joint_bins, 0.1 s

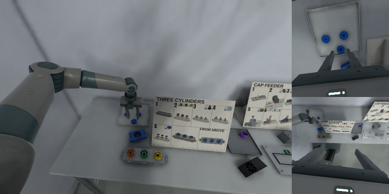R joints 145 29 -100 79 -45 115 -124, 488 -189 705, 0 0 -100, 0 -100 0, 128. L joints 87 35 -112 92 87 -67 66, 632 215 58, 0 -1 -100, 13 -99 0, 52. Torso joints 827. Base. Camera 139 19 700, 73 16 -66, 22 -98 0

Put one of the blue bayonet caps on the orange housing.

128 128 128 128 128 128 128 255 128 128 128 128 128 128 128 103 128 128 128 128
